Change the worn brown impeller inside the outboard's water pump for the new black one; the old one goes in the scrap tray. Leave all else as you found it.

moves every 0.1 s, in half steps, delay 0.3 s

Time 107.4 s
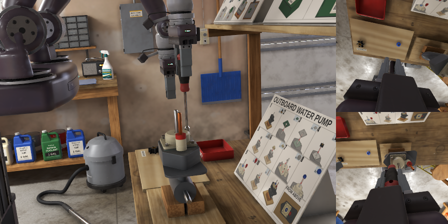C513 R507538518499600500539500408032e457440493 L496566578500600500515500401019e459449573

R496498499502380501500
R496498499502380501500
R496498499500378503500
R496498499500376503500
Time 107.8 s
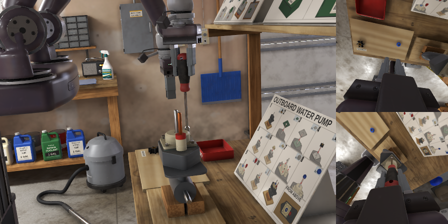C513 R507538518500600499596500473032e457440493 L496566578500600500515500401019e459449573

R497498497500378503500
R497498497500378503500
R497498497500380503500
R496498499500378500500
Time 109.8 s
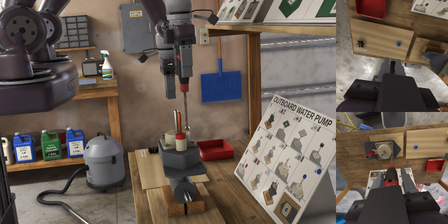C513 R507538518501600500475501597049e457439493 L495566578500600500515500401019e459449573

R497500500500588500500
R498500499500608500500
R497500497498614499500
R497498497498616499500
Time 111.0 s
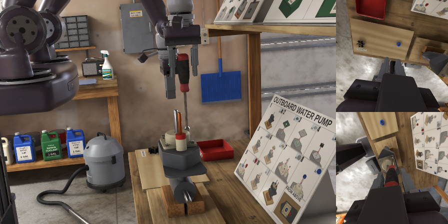C513 R507539518499600499600501494049e458440493 L496566578500600500515500401019e459449573

R497498497500614500500e509496502 Le500502500
R498498499498614499500
R498500499500614500500
R497500500500614500500
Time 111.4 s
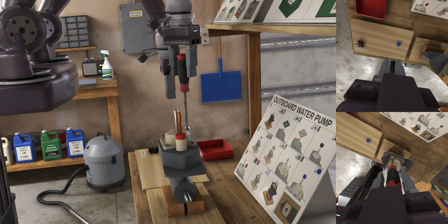C513 R507539518499600500562500422049e457440493 L495566578500600500515500401019e459449573

R498498499498614499500
R498496499498614499500
R496498499501614498500
R496498499501616498500
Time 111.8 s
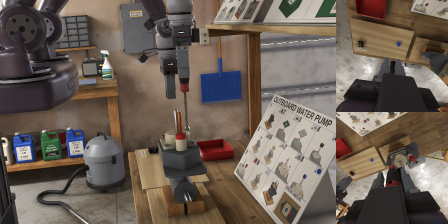C513 R507539518499600500484500401049e458439493 L496566578500600500515500401019e459449573

R498498499498612499500
R498498499498614499500
R498500499498614499500
R498500499500616497500
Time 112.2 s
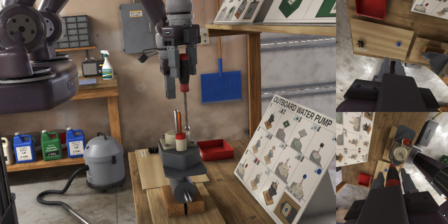C513 R507539518500600501416500446049e458439493 L495566578500600500515500401019e459449573

R497498497500614497500
R496498499500612500500
R496498499500606500460
R498498499498568499460
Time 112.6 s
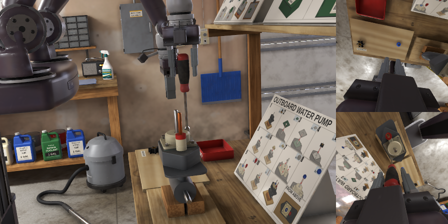C513 R507539518501600500403501526049e458439493 L496566578500600500515500401019e459449573

R498498499498526499460
R498498499500504500490
R498498499501492498490
R498498499501452498490
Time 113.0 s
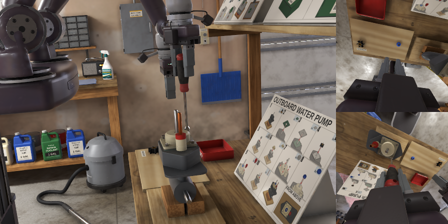C513 R507539518500600500435500576033e458439493 L495566578500600500515500401019e459449573

R498498499500410500500
R498498499500390500500
R498498499502386501500
R498498499503384500500
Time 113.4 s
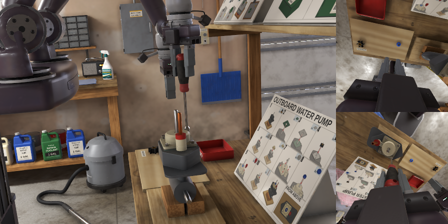C513 R507539518500600500420500560033e458439493 L495566578500600500515500401019e459449573

R497498500503388500500
R497498500503386500500
R499498502502386501500
R499498502502386501500
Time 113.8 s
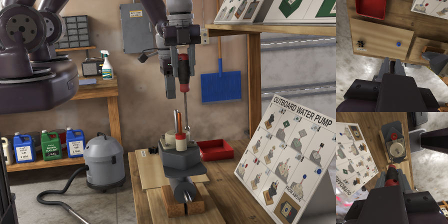C513 R507539518500600500402500481033e458439493 L496566578500600500514500401019e459449573

R497498500502386501500
R497498500503386500500
R497498500503386503500
R497498500503384503500
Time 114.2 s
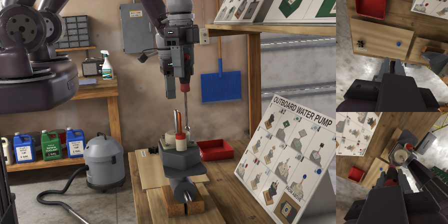C513 R507539518500600500448500415033e458439493 L496566578500600500514500401019e459449573

R496500502503384503500
R494500501502386501500
R494498501502386501500
R496498499503386503500
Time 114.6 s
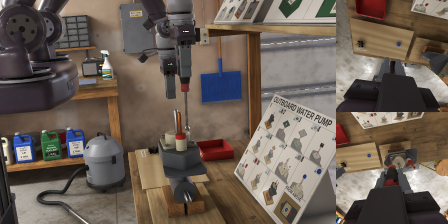C513 R507539518500600500529500404033e458439493 L496566578500600500515500401019e459449573

R497498500502388504500
R497500500500386503500
R494500501500386503500
R494500501500384503500
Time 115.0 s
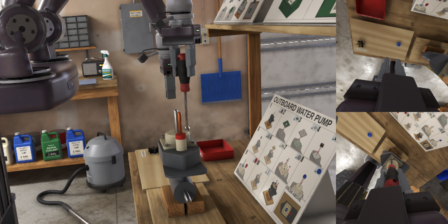C513 R507539518500600500590500457033e458439493 L496566578500600500515500401019e459449573

R496500499500384503500
R497500497500386503500
R497500497500388503500
R497498497500386503500
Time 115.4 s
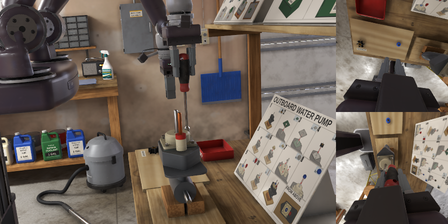C513 R507539518501600499592500539033e458439493 L495566578500600500515500401019e459449573

R497498497500384503500
R496498499500386500500
R496498499500394500500
R497498497500432500500
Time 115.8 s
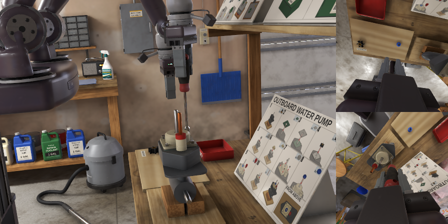C513 R507539518500600500533500594033e458439493 L496566578500600500515500401019e459449573

hold
R498498499500496500500
hold
hold
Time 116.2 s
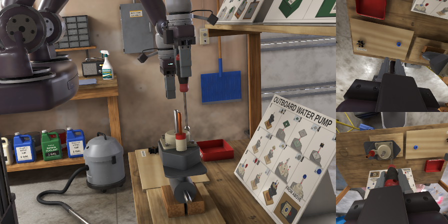C513 R507539518501600500473500596033e457439493 L495566578500600500515500401019e459449573

R498498499500500500515
hold
hold
hold
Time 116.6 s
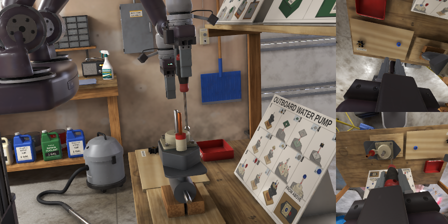C513 R507539518501600500473500596033e457439493 L496566578500600500515500401019e459449573

R497500497500508500500
R497500497500550500500
R496498499498594499500
R497498500498616499500
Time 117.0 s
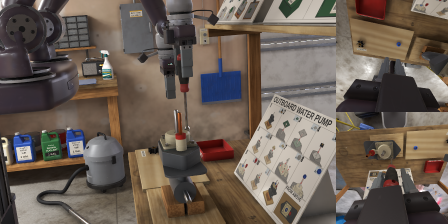C513 R507539518501600500473500596048e457439493 L495566578500600500515500401019e459449573

R498498499498620499500
R498498499500620500500
R497498497500620500500
R497498497498622499500
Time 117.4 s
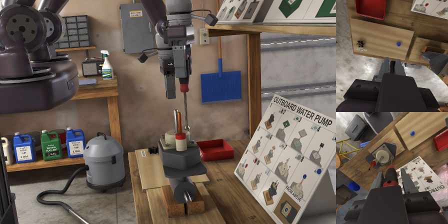C513 R507539518500600499539500592048e457439493 L495566578500600500515500401019e459449573

R496498499498620499500
R497500500498620499500
R497500500500620500500
R498498499500622500500
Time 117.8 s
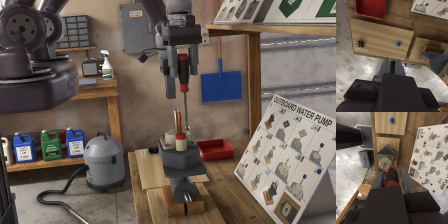C513 R507539518500600499596500529048e458439493 L496566578500600500515500401019e459449573

R497498497498622499500
R497498497498620499500
R497498500501620498500
R497498500501620498500
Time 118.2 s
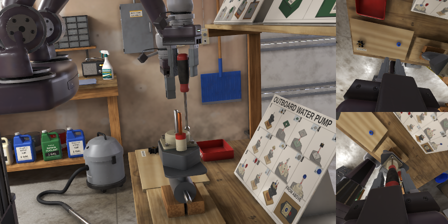C513 R507539518499600500583501444048e458440493 L495566578500600500515500401019e459449573

R496498499500620500500
R497498497500622500500
R498498499498620499500
R498500499498620499500
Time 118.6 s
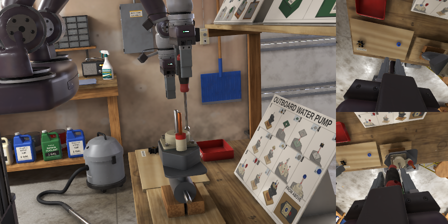C513 R507539518500600501510501401048e458439493 L495566578500600500515500401019e459449573

R497500500498620499500
R498498499501620498500
R498498499501622498500
R497498497498620499500
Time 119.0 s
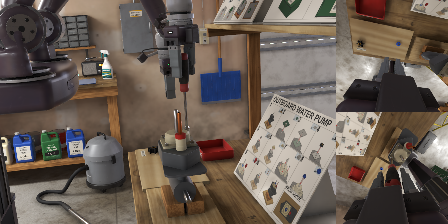C513 R507539518500600500430500429048e458439493 L495566578500600500515500401019e459449573

R498498499498612499460
R497498500500572500460
R497498500500526500463
R496498499500504500500
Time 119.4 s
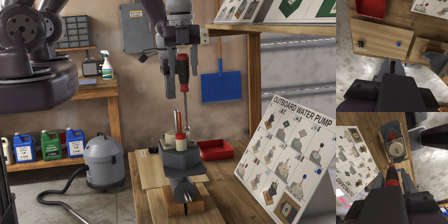C513 R507539518500600500400500508048e457439493 L495566578500600500515500401019e459449573

R497498497500492500500
R497498497500450500500
R498498499502406501500
R497498500502384501500
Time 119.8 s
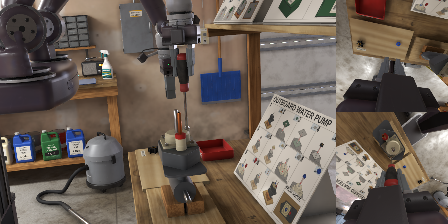C513 R507539518500600500404500529030e457439493 L496566578500600500515500401019e459449573

R497498500502382501500
R497498500502380501500
R497498500502378501500
R497498500502378501500
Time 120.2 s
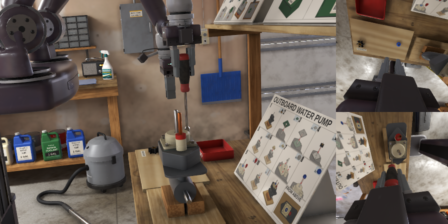C513 R507539518500600500407500464030e457439493 L495566578500600500515500401019e459449573

R497498500502380501500
R497498500502380501500
R497498500502382501500
R497498500502380501500
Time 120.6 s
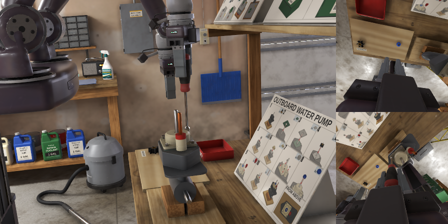C513 R507539518500600500469500405030e458440493 L495566578500600500515500401019e459449573

R497498500502380501500
R497498500503378503500
R497498500503380503500
R496500499502382501500
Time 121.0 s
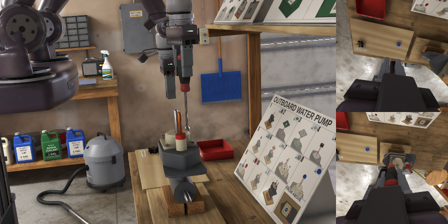C513 R507539518500600499553500415030e458440493 L496566578500600500515500401019e459449573

R496500499502380501500
R497498500502378501500
R497498500500380503500
R497498500500380503500
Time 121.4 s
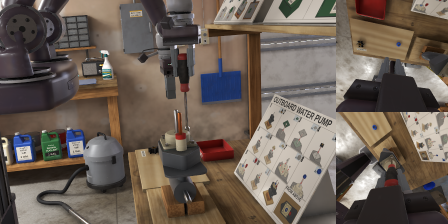C513 R507539518500600499599500487030e457440493 L496566578500600500515500401019e459449573

R496498499502380501500
R496498499502378501500
R496498499502380501500
R497498497502380501500
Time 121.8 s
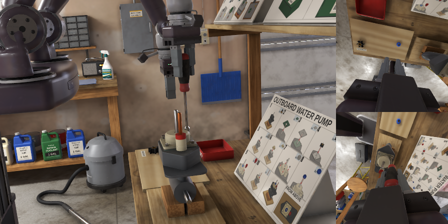C513 R507539518500600499574500568030e457440493 L496566578500600500515500401019e459449573

R498498499500388503500
R497498500500430503500
R497500500500474500500
hold
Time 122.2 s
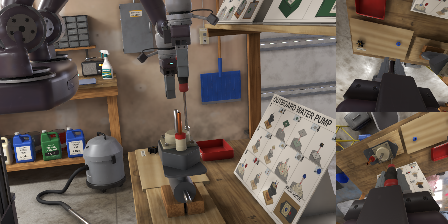C513 R507539518501600500494500600030e457439493 L495566578500600500515500401019e459449573

R497498497
R497498497500500500518
hold
hold
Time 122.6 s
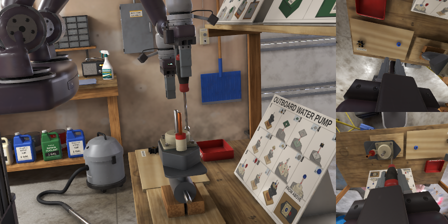C513 R507539518501600499474501596030e457439493 L495566578500600500515500401019e459449573

hold
R498498499500508500500
R498498499500546500500
R498498499500588500500
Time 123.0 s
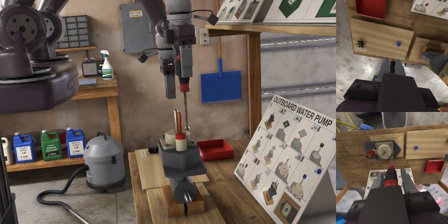C513 R507539518501600499474501596048e457439493 L496566578500600500515500401019e459449573

R497498500501610498500
R496498499500614497500
R497498497498616499500
R497498497500614500500
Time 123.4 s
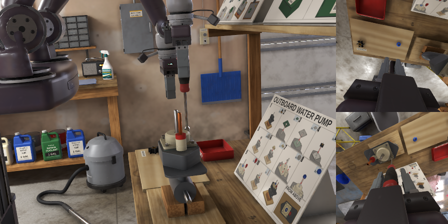C513 R507539518500600500516500599048e457440493 L495566578500600500515500401019e459449573

R498498499500614500500
R497498500498614499500
R497500500498614499500
R498498499500614500500
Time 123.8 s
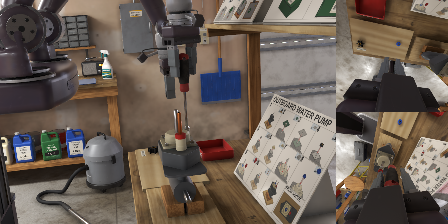C513 R507538518500600500584500554048e457440493 L495566578500600500515500401019e459449573

R497498497500614500500
R497498497500614500500
R497498500498614499500
R497498500498614499500
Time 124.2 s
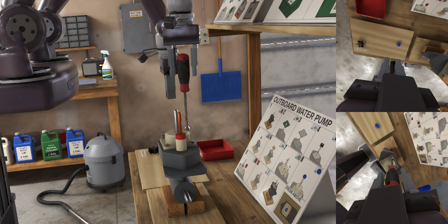C513 R507538518499600500597500474048e458440493 L495566578500600500515500401019e459449573

R497500500500614500500
R498500499501612498500
R498498499500614497500
R497498497498614499500
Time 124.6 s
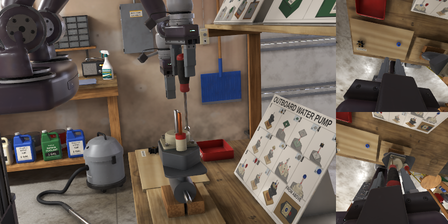C513 R507538518499600500546500411048e458440493 L495566578500600500515500401019e459449573

R496498499500614500500
R497498500500614500500
R498498499500612500500
R498498499498614499500
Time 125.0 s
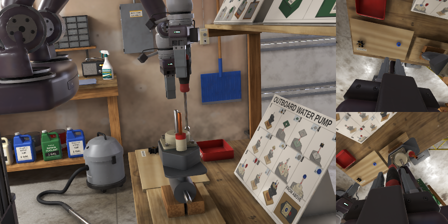C513 R507539518500600500465500406048e457440493 L495566578500600500515500401019e459449573

R498498499500614497500
R496498499500616497500
R497500497500616500500
R498500499500614500500
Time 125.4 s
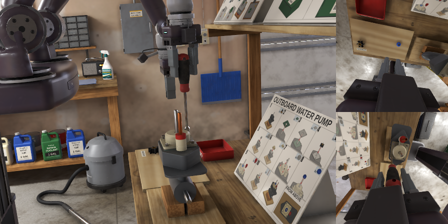C513 R507538518500600500407500463048e457440493 L496566578500600500515500401019e459449573

R498498499498614499500
R498498499498606499460
R496498499498568499460
R496498499500524500460
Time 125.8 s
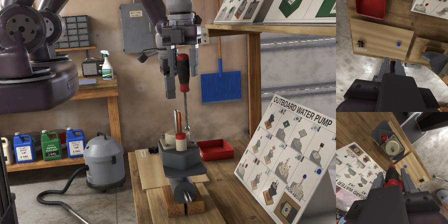C513 R507539518500600501410500544048e457440493 L495566578500600500515500401019e459449573

R497498497500504500490
R497498497500492500490
R498498499500454500490
R498498499500412500500
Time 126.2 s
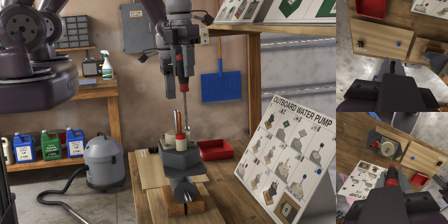C513 R507539518500600500435500576033e457440493 L496566578500600500515500401019e459449573

R498498499500388500500
R498498499502386501500
R498498499502386501500
R497498500502388501500
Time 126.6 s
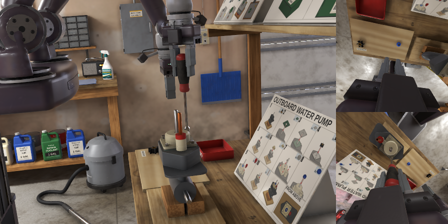C513 R507539518500600500409500542033e457440493 L495566578500600500515500401019e459449573

R497498500503384500500
R497498500503384500500
R497498500502386501500
R497498500502388501500
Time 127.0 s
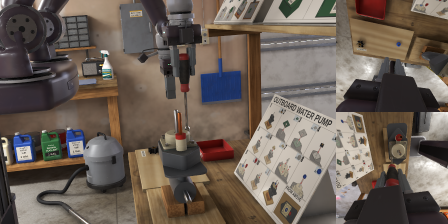C513 R507538518500600500408500461033e457440493 L496566578500600500514500401019e459449573

R497498500502386501500
R497498500502386501500
R497498500502386501500
R496498499502384501500
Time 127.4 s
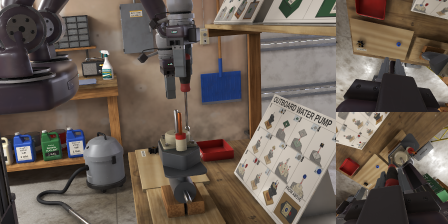C513 R507538518500600500467500406033e457440493 L496566578500600500514500401019e459449573

R496500499502386501500
R497500500502386501500
R497498500500388503500
R497498500500386503500
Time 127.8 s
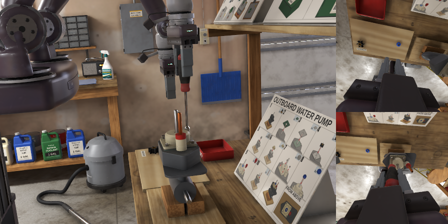C513 R507538518500600500549500413033e457440493 L496566578500600500515500401019e459449573

R496498499502386501500
R496498499502386501500
R496498499500386503500
R497498500500386503500
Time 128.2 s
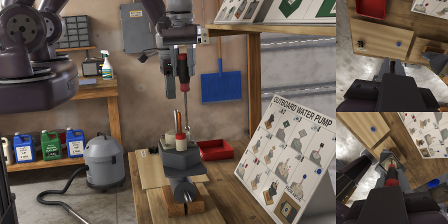C513 R507538518500600499597500477033e457440493 L496566578500600500515500401019e459449573

R496498499500386503500
R496498499500386503500
R497498497502386501500
R497498497502386501500
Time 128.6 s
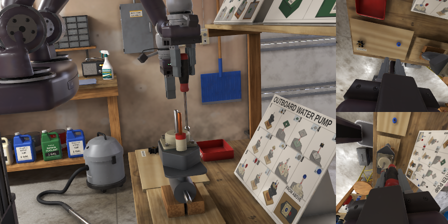C513 R507538518501600499583500556033e457440493 L496566578500600500515500401019e459449573

R497498497500386503500
R497498500499394502500
R497498500500432500500
R497498497500472500500
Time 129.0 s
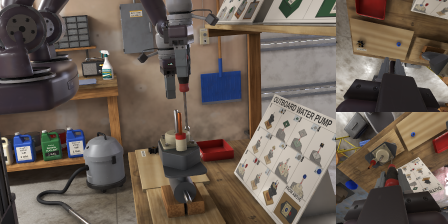C513 R507538518501600500513500599033e457439493 L495566578500600500515500401019e459449573

hold
hold
R498498499500500500515
hold
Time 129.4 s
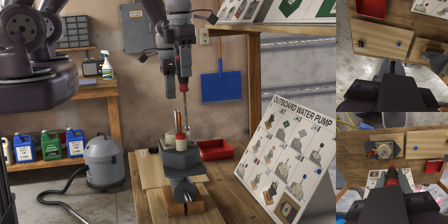C513 R507538518501600500472500596033e457439493 L495566578500600500515500401019e459449573

hold
hold
R496500499500510500500
R496500499500550500500
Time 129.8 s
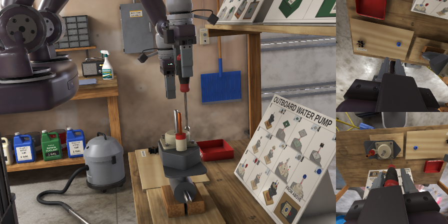C513 R507538518501600500472500596048e457439493 L495566578500600500515500401019e459449573

R498500499500592500500
R498498499498616499500
R497498497498622499500
R496498499498620499500
